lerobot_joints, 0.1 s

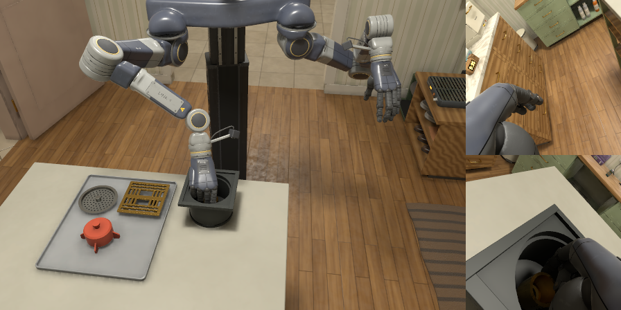R joints 33 106 -121 107 52 -49 96, 502 -123 48, 0 1 -100, 100 2 0, 31, tips 15 15 124, 15 79 126, 6 43 74, -10 40 66, -21 40 58. L joints 93 68 -46 118 79 -102 10, 354 399 226, 0 0 -100, -100 0 0, 96, tips 15 12 123, 21 -106 124, 4 -106 125, -13 -107 122, -28 -104 102. Torso joints 564. Base. Camera 1313 -158 904, -76 9 -65, 13 99 -1
{"right_j1.pos": 32.8, "right_j2.pos": 105.7, "right_j3.pos": -121.3, "right_j4.pos": 107.1, "right_j5.pos": 51.6, "right_j6.pos": -49.3, "right_j7.pos": 95.6, "right_grip.pos": 33, "right_thumb_x.pos": 15.3, "right_thumb_y.pos": 14.7, "right_thumb_z.pos": 124.4, "right_index_x.pos": 15.2, "right_index_y.pos": 79.0, "right_index_z.pos": 125.7, "right_middle_x.pos": 6.1, "right_middle_y.pos": 43.1, "right_middle_z.pos": 74.1, "right_ring_x.pos": -10.0, "right_ring_y.pos": 40.4, "right_ring_z.pos": 65.6, "right_little_x.pos": -21.3, "right_little_y.pos": 39.5, "right_little_z.pos": 58.3, "left_j1.pos": 92.9, "left_j2.pos": 67.8, "left_j3.pos": -45.5, "left_j4.pos": 117.5, "left_j5.pos": 78.5, "left_j6.pos": -102.3, "left_j7.pos": 9.6, "left_grip.pos": 100, "left_thumb_x.pos": 15.1, "left_thumb_y.pos": 12.0, "left_thumb_z.pos": 123.1, "left_index_x.pos": 21.1, "left_index_y.pos": -105.7, "left_index_z.pos": 124.2, "left_middle_x.pos": 4.0, "left_middle_y.pos": -106.2, "left_middle_z.pos": 125.3, "left_ring_x.pos": -12.5, "left_ring_y.pos": -106.9, "left_ring_z.pos": 121.5, "left_little_x.pos": -28.1, "left_little_y.pos": -104.4, "left_little_z.pos": 102.2, "t1.pos": 563.8, "forward.pos": 0.0, "left.pos": 0.0, "turn_left.pos": 0.0}

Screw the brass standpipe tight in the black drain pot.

{"right_j1.pos": 40.2, "right_j2.pos": 103.4, "right_j3.pos": -118.7, "right_j4.pos": 105.2, "right_j5.pos": 57.0, "right_j6.pos": -35.8, "right_j7.pos": 68.6, "right_grip.pos": 33, "right_thumb_x.pos": 15.2, "right_thumb_y.pos": 14.8, "right_thumb_z.pos": 124.4, "right_index_x.pos": 15.5, "right_index_y.pos": 78.9, "right_index_z.pos": 125.6, "right_middle_x.pos": 6.1, "right_middle_y.pos": 43.5, "right_middle_z.pos": 73.5, "right_ring_x.pos": -10.0, "right_ring_y.pos": 40.4, "right_ring_z.pos": 66.2, "right_little_x.pos": -20.9, "right_little_y.pos": 39.6, "right_little_z.pos": 58.5, "left_j1.pos": 92.8, "left_j2.pos": 68.1, "left_j3.pos": -45.4, "left_j4.pos": 117.5, "left_j5.pos": 78.6, "left_j6.pos": -102.4, "left_j7.pos": 9.7, "left_grip.pos": 100, "left_thumb_x.pos": 15.1, "left_thumb_y.pos": 12.0, "left_thumb_z.pos": 123.1, "left_index_x.pos": 21.1, "left_index_y.pos": -105.7, "left_index_z.pos": 124.2, "left_middle_x.pos": 4.0, "left_middle_y.pos": -106.2, "left_middle_z.pos": 125.3, "left_ring_x.pos": -12.5, "left_ring_y.pos": -106.9, "left_ring_z.pos": 121.5, "left_little_x.pos": -28.1, "left_little_y.pos": -104.4, "left_little_z.pos": 102.2, "t1.pos": 562.4, "forward.pos": -0.2, "left.pos": -0.1, "turn_left.pos": 0.0}
